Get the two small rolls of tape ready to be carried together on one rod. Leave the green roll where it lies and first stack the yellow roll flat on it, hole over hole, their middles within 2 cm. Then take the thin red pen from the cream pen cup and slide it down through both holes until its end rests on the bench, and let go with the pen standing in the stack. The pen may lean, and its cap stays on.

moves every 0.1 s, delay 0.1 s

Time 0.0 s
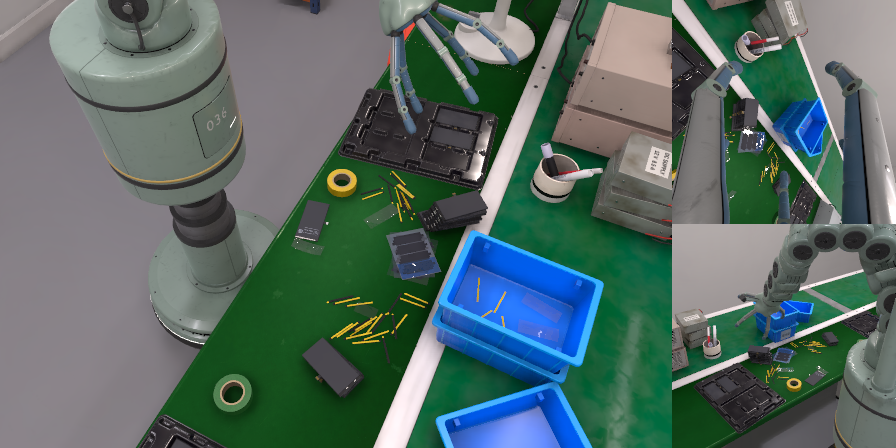C555 R552656430556568452455477414182t500400692i595469692m559581692r441581692l405469692e483559485

hold
R497506501499501500500t500506500i494502500m497495500r503495500l506502500
R491516501497503500500t500512500i489504500m493491500r507491500l511504500
R481527504495505501500t500511500i489503500m493491500r507491500l511503500
R472536507493506502500t500508500i496501500m495493500r505493500l504501500
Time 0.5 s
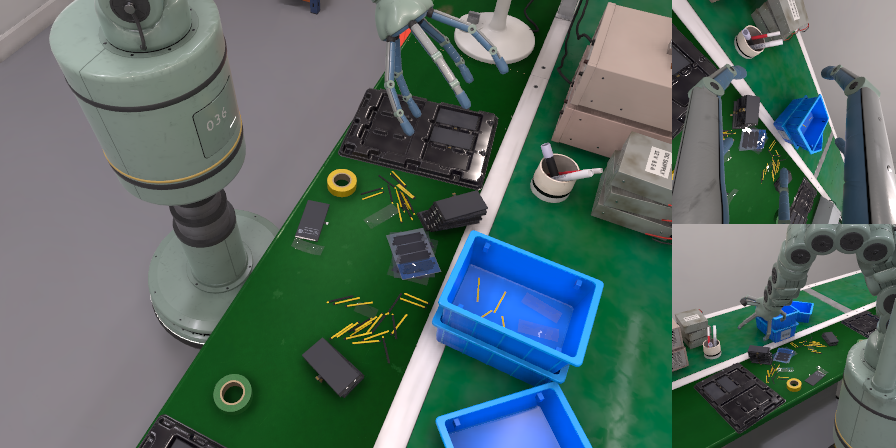C555 R549660430555566449452475416168t500410692i586472692m553573692r447573692l414472692e484562487

R465540509491506503500t500505500i496501500l504501500
R462541509490505505500t500498501i493502501m496495501r504495501l507502501
R460541510491505506500t500514503i470510502m483476502r517476502l530510502
R459541510492506507500t500501499i500500499m500500499r500500499l500500499
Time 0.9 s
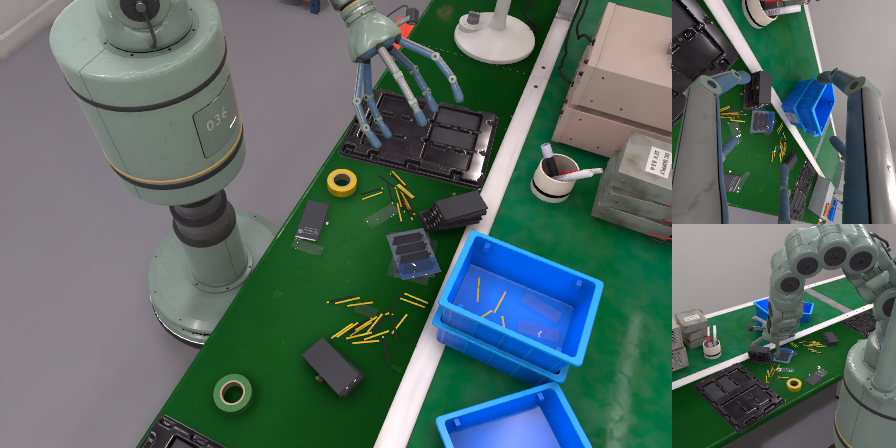C555 R534676433547562437448462423153t500414693i577475692m548565693r452565693l423475693e487576498

R460539509492506509500t500509499i493502500m495494500r504494500l507502500
R460539509491505511500t500494498i515495498m509513498r491513498l485495498
R462538508492504513500
R466533506493503514500
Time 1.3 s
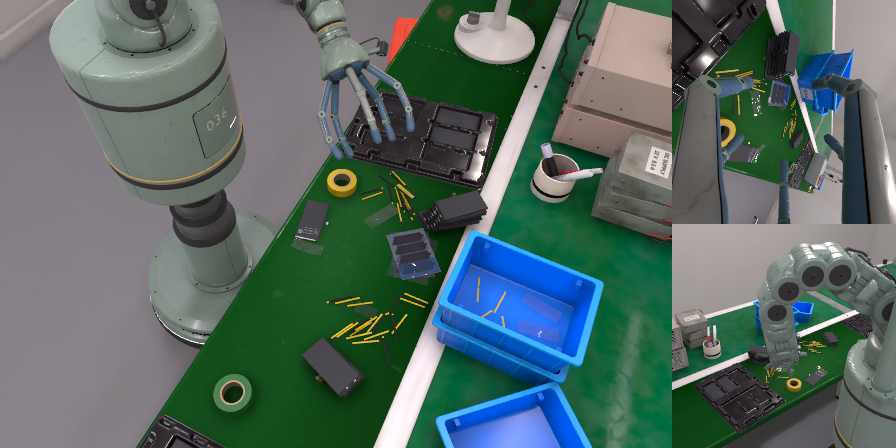C555 R517692436534558426448446434144t500420692i574476692m546563692r454563692l426476692e491594507

R472526504495503512500
R480518503497502509500t500499500
R489510502499501505500
hold
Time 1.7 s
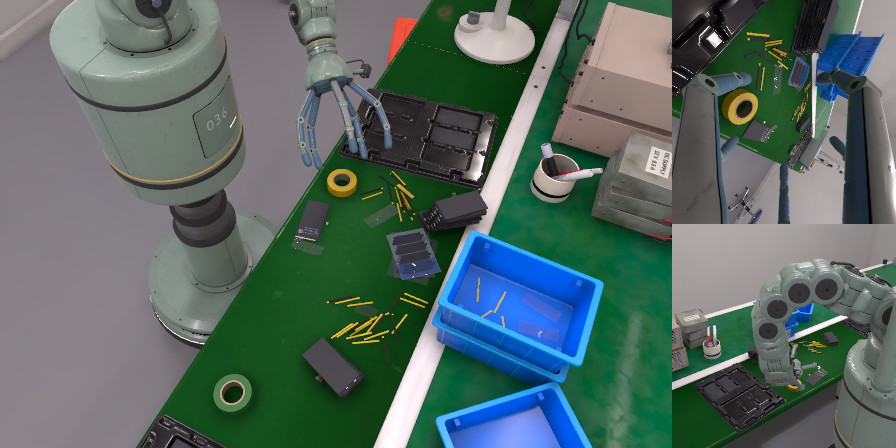C555 R505702437523557421455434440154t500416692i579474692m549567692r451567692l421474692e494606511

hold
R500501500
hold
hold
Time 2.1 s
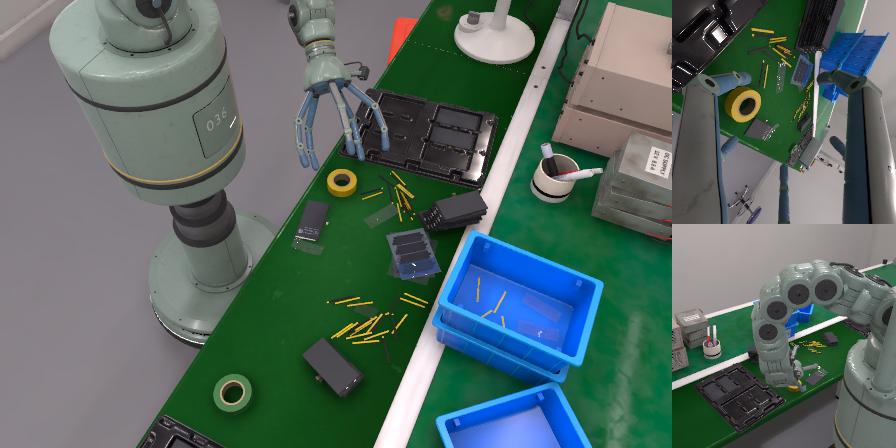C555 R505702437522557421456434440154t500416692i579474692m549567692r451567692l421474692e494607511

hold
R500506496t500504500i497501500m498498500r502498500l503501500
R501513493t500510500i492503500m495493500r505493500l508503500
R501517490500501500500t500512500i489504500m493491500r507491500l511504500
R502518490i489504500m493490500r507491500l511504500
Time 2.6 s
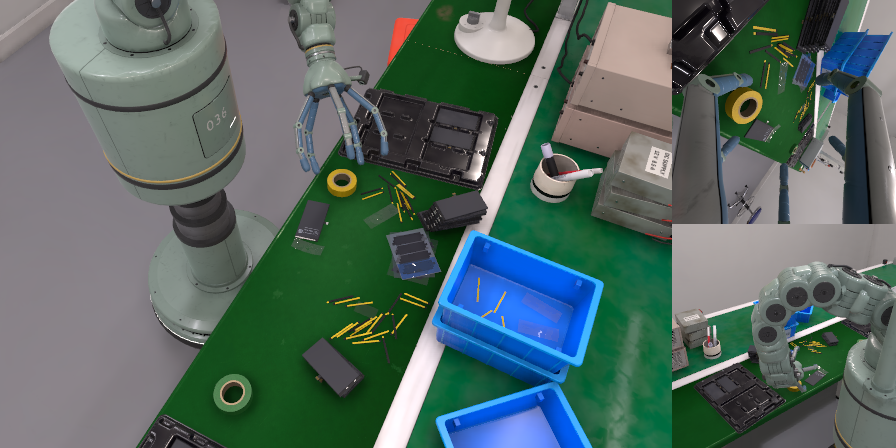C555 R505705435522557421456434440146t500421692i576475692m547564692r453564692l424475692e495610510

R502517491500500500500t500505500i489504500m493490500r507490500l511504500
R501513493t500504500i489504500m493490500r507490500l511504500
R501508496t500505500i489504500m493491500r507491500l511504500
R501504497t500507500i495502500m497496500r503496500l505502500
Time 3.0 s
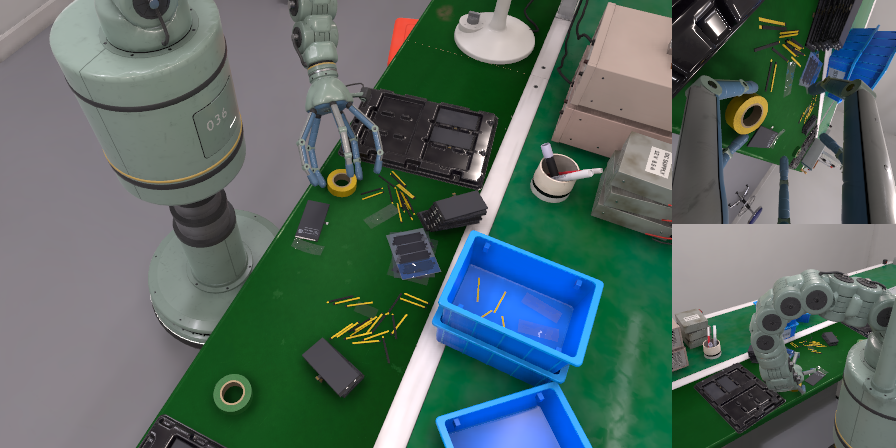C555 R505712431521557420455433441118t500431692i561480691m537551691r463551692l440480692e497617508

R501502499t500509500i497501500m498497500r502497500l503501500
Rt500499500
Rt500502500i490503499m494492499r506492499l510503499
Rt500509499i482506498m489485498r510486498l518506498
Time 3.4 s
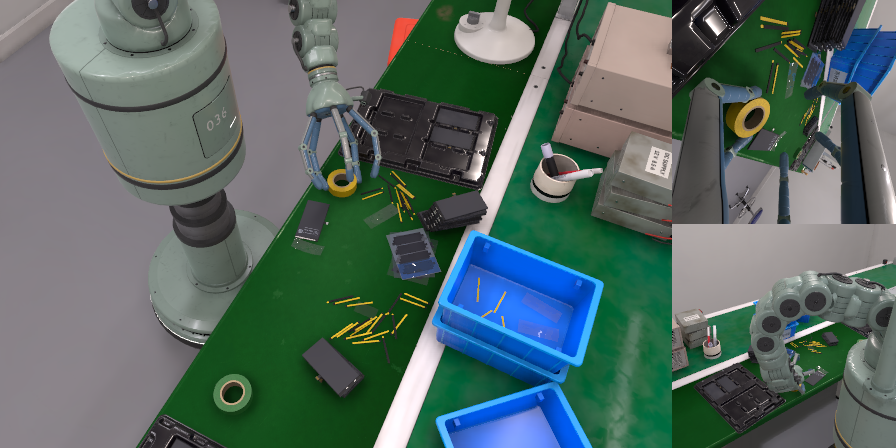C555 R506713431521557421455433440105t500437692i555482692m533546691r467546692l445482692e497618507

Rt500515499i480507497m488483497r512483497l520507497
R500494501t500512500i490503499m494491499r507491499l513504499
R499483503t500507500i502499501m501502501r499501501l505501500
R497473496500502500500t500504500i509497502m506508502r494508502l501499500
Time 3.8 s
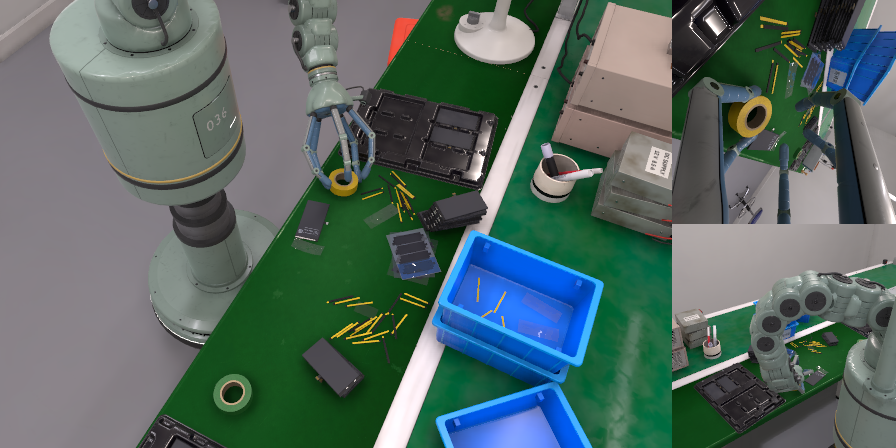C555 R505712431521557421455433440077t500437691i534489689m521529689r479529689l452485691e497618507

R494468480500506501500t500502500i511497501m507509501r493509501l500498500
R491474462499510502500t500501500i509497501m505507501r495507501l500498500
R491487451499512501500t501500500i507498500m504506500r496506500l500498500
R491498445499512501500i505499500l500498500
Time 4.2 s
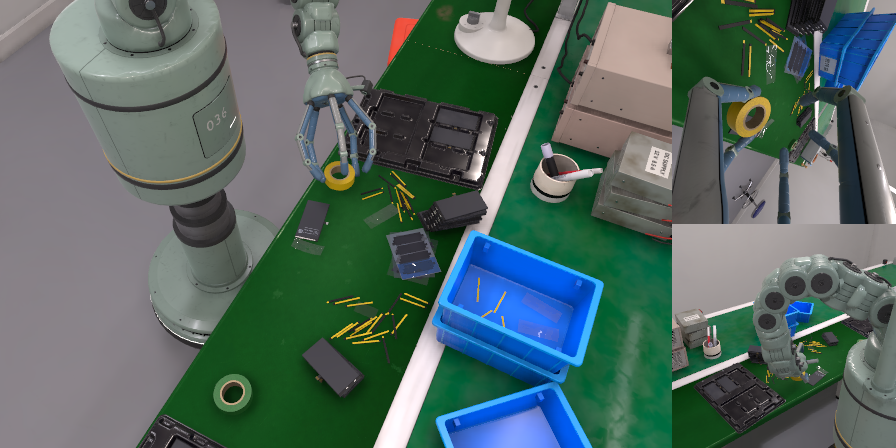C555 R503701423515558420452433443094t500436691i546485691m528539691r472539691l448483691e500605498

R490501443499512501500t500502500i502499500m501502500r499502500l501498500e519502448
R488500443499511501500t500507500i494502500m497495500r503495500l508500499
R487500444500511501500t500512500i487504499m492489499r508489499l515503499
R485500444500510501500t500514500i484505498m490487498r510487498l519504498
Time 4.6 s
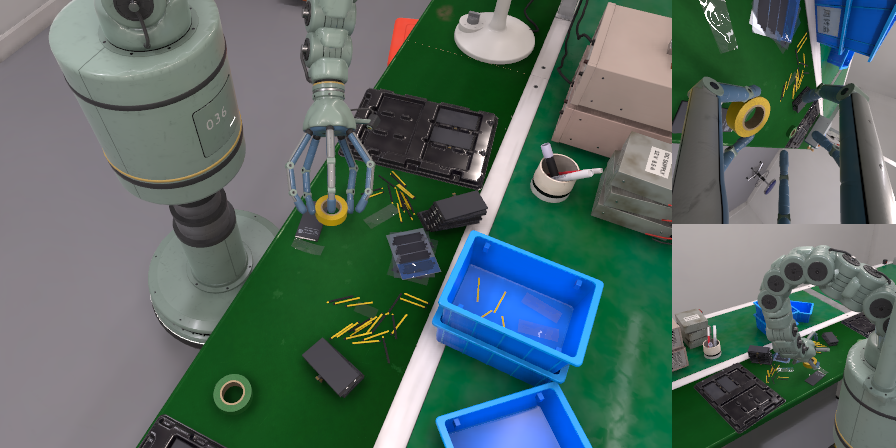C555 R498700400500557418444432452097t500437691i549484691m530541691r470541691l448483691e508605475

R482498445500510500500t500508500i494502499m497495499r503495499l512501499
R479497447499509500500t500505500i504499501m503504501r497504501l506499500
R477496447499508499500t500502500i510497502m506509502r494509502l502497500
R474496449499507499500t500501500i510497501m506508501r494508501l499497500
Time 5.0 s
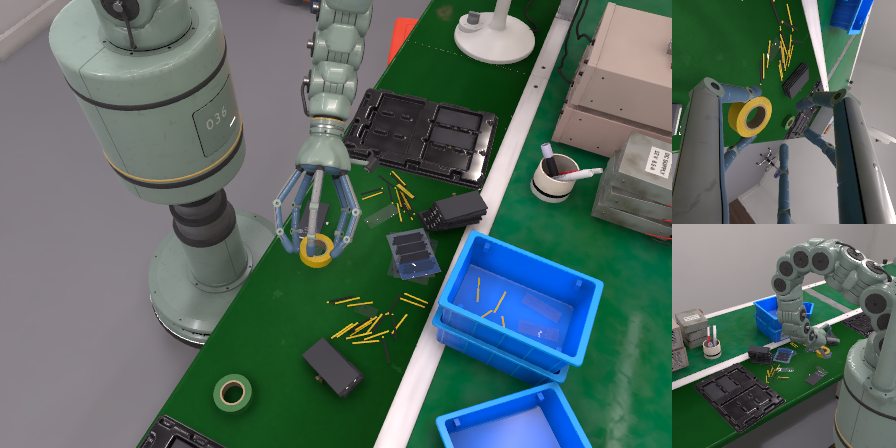C555 R490699377487557419438432461082t500437691i538488690m523532690r477532690l451484691e510603447

R471495450499507499500t501500500i508498500m504506500r496506500l499497499
R470494451499506499500i506498500m503504500r497505500l500498500
R470493452500506499500t500499500m502503500l500499500
R469494452500506499500t500505500i496501500m498497500r502497500l507500500
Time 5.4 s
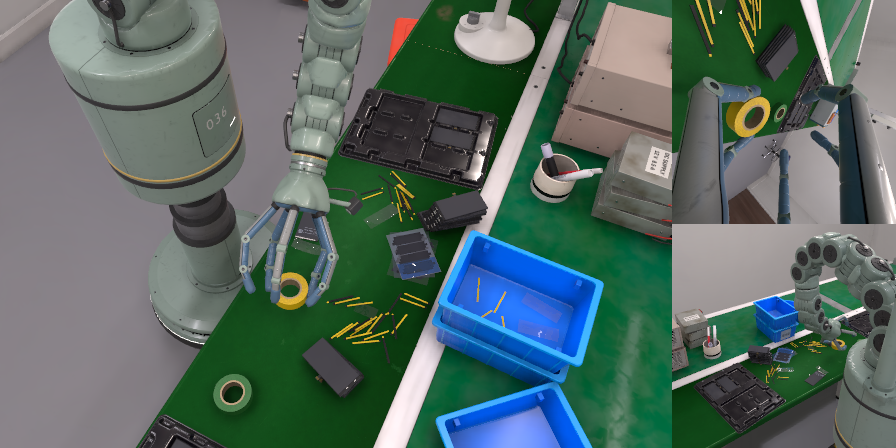C555 R478698355480557420434432468098t500436691i549484691m530541691r470541691l447483691e503601424

R469496451499506499500t500510500i489504499m493491499r507491499l514502499
R471500453499506499500t500515500i484505498m490486498r510486498l519504498
R475506456499506499500t500509500i492503499m495493499r505493499l513501499
R482509463499504499500t500505500i502499500m502502500r498502500l506499499
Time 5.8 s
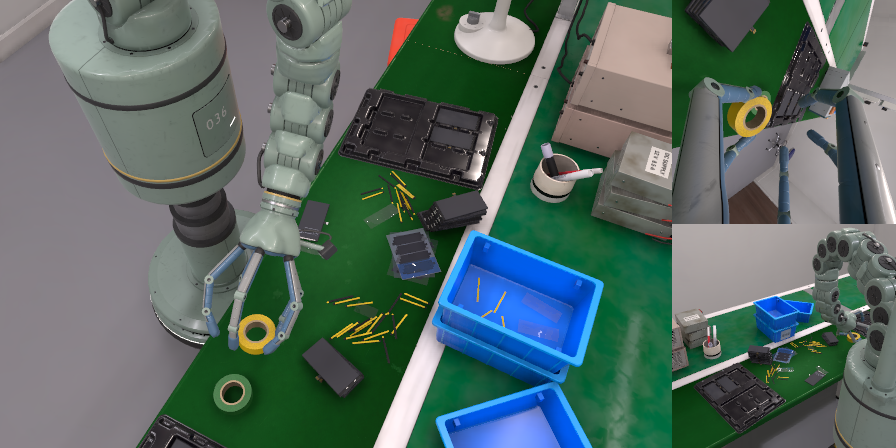C555 R465696335473557423430433475083t500438692i539487690m524533690r476533690l451484691e492599402

R488509473500503499500t500503500i509497501m506508501r494508501l502497499
R494507485t500501500i510497501m506509501r494508501l499497500
R499504494i508497501m505507501r495507501l500497500
Rt500499500i506498501m504505501r496505501l500498500
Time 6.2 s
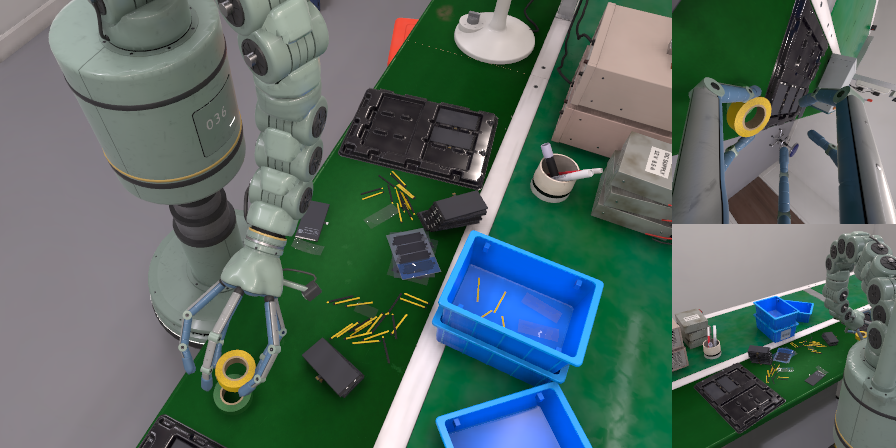C555 R459699323469557424428433479091t500437692i544486691m527537691r473538691l449483691e486603391

R500500501i504499500l500499500
Rt500504500i498501500m499498500r501498500l506500500
R500501500t500510500i490503499m494491499r506491499l513502499
R499504497t500515499i483505497m490486497r510486497l519504497
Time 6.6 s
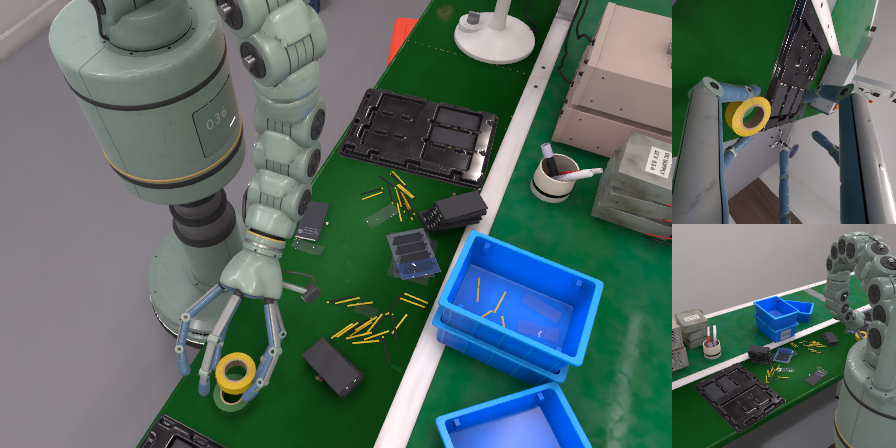C555 R459700323469557424428434479099t500436692i549484691m530542691r470542692l448483691e486603391

R497508494501500499500t500510499i490503498m494492498r506492498l514502498
R494512491502500498500t500506500i501500500m501501500r499501500l506499499
R492515490503500497500t500503500i509497502m505508502r495507502l502497500
R493515491502500497500t500502501i510497502m506508502r494508502l499496501
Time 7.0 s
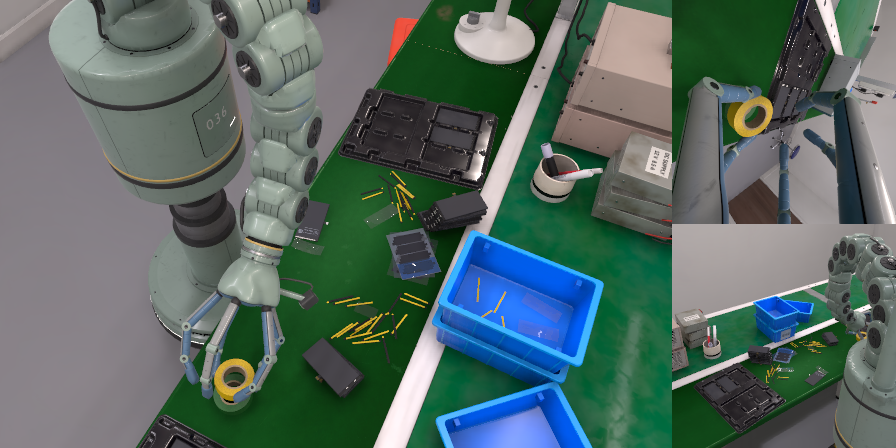C555 R458703321470559425428435478081t500437691i536488689m523531689r477531689l452484691e484605388

R496512493t500501500i508497501m505507501r495507501l499497500
R498508496t501500500i506498500m504505500r496505500l500498500
R499505499t500499500i505498500m503504500r497504500l500499500
R500502500t500502500i501500500m500501500r500501500l503499500
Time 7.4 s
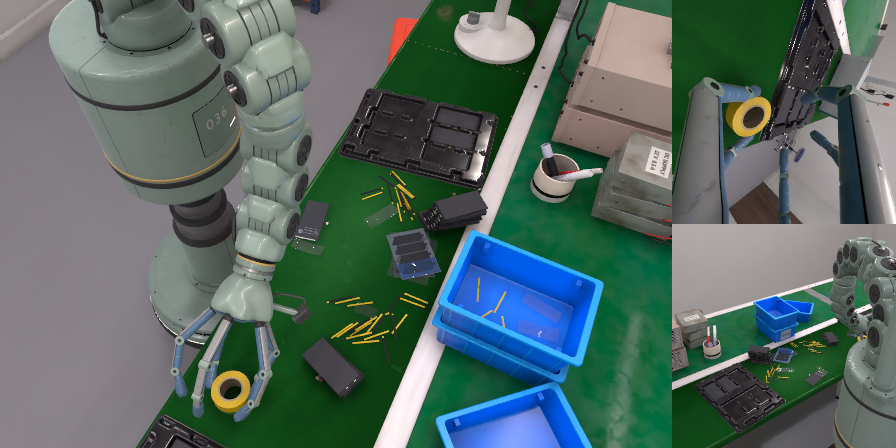C555 R456708318471561426426437477097t500436691i548484691m530541691r470541691l447483691e481609384

Rt500508500i493502499m495494499r504494499l510501499e503500504
Rt500513499i485505498m491487498r509488498l517503498
Rt500513499i486505498m491488498r509488498l517503498
R500501500501500500500t500507500i497501500m498498500r502498500l510500499
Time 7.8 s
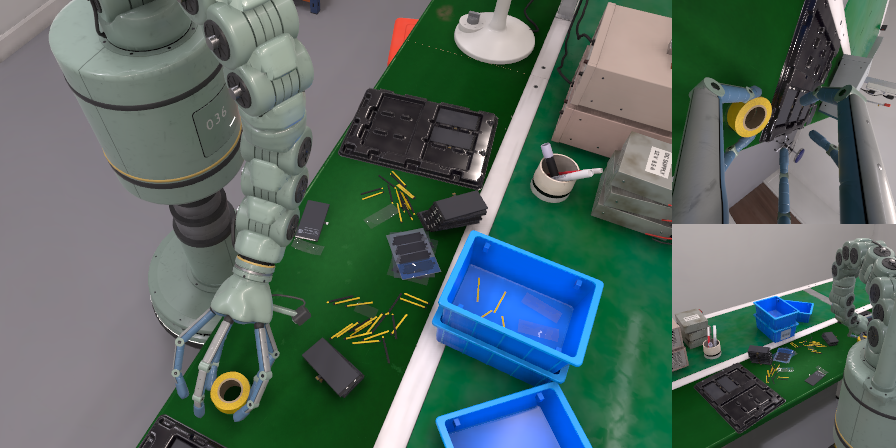C555 R456709318472561426426437477087t500438691i542486690m526535690r474536690l450484691e482610385

Rt500504500i507498501m504506501r496505501l505498499
R500500500t500502500i510497502m506509502r494509502l501497500
Rt500501500i509497501m506508501r494508501l500497500
Rt500501500i501500500m501501500r499501500l501499500
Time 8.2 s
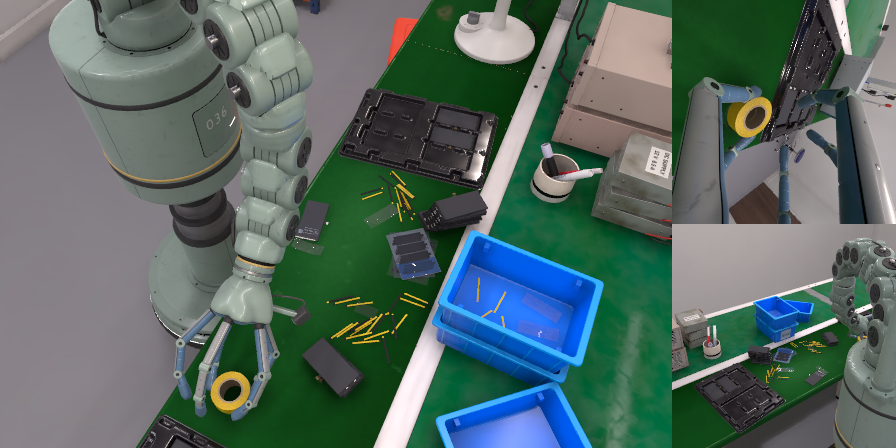C555 R456709318471561426426437476089t500437691i543486690m526536691r474536691l449484691e482609384

R500499500500500499500t500501500i494502499m496495499r504495499l502501500
Rt500499500i494502499m496495499r504495499l501500500
R500499500t500499500i498501500m499498500r501498500
R500497501t500498500i502499500m501501500r499501500l499500500
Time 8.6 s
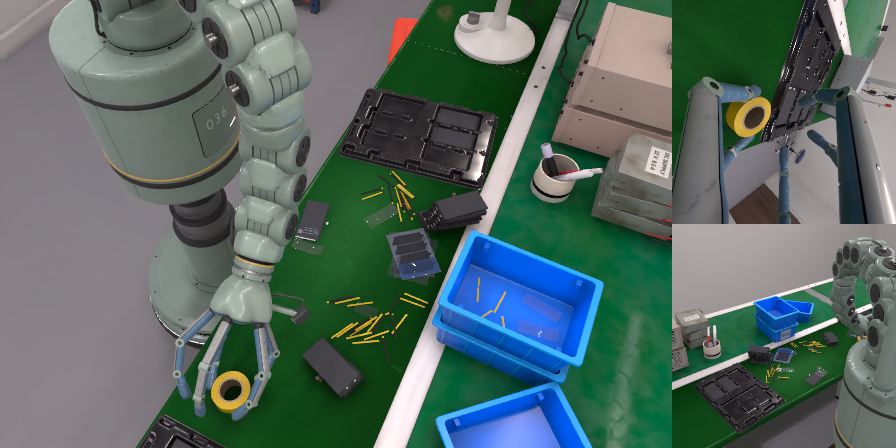C555 R456709318472561426425438476087t500436691i541487690m525535690r475535690l448483691e481609384

R501492504t500498500i503499500m502502500r498502500l498499500
R502488506t500492500i513496500m508511500r492511500l491497500
R503484508t500488500i522493501m514519501r486519501l487496500
R503484508t500487500i524492501m515521501r485520501l485495500
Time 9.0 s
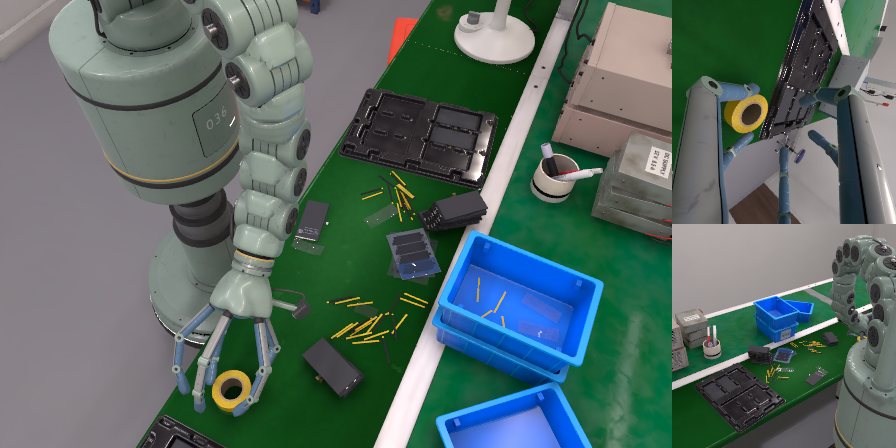C555 R456706319472561426425438476097t500431691i546485690m528539690r472539690l444482691e482606386

R503486507t500494500
R502492504t500499500r496506500
Rt500503500l499500500
Rt500504500
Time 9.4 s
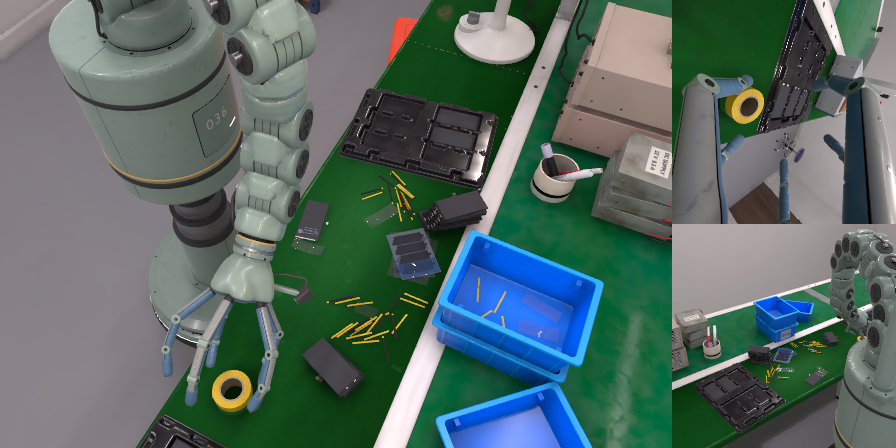C555 R458700322472562426425438476138t500420691i569478691m543559691r457559692l430477691e483600389

Rt500504500
Rt500503500
Ri501500500
Rt500497501i511496500m503504501r497503501l489496500
Rt500488501i530490496m508511501r492510501l470490496
